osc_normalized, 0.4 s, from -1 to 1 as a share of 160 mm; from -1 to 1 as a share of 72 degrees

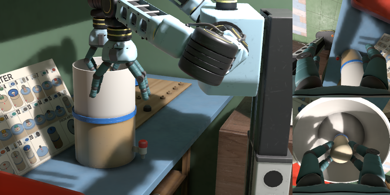R 412 39 282, 0 0 -100, -100 -2 0, 31, tips 19 -24 130, 19 24 130, -19 24 131, -19 -24 130. L 329 285 296, 0 0 -100, 100 -5 0, 112, tips 18 66 131, 19 -66 131, -19 -66 131, -19 66 131. Base. Camera 182 1366 640, 7 -95 -31, -100 -8 1

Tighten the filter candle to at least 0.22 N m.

[0.005, 0.002, -0.002, -0.001, -0.004, -0.628, 0.70, 0.000, 0.000, 0.000, 0.000, 0.000, 0.000, 0.000, 0.000, 0.000, 0.000, 0.000, 0.000, 0.000, 0.000, 0.000, 0.000, 0.000, 0.000, -1.00, 0.000, 0.000, 0.000, 0.000, 0.000, 0.000, 0.000, 0.000, 0.000, 0.000, 0.000, 0.000, 0.000, 0.000, 0.000]
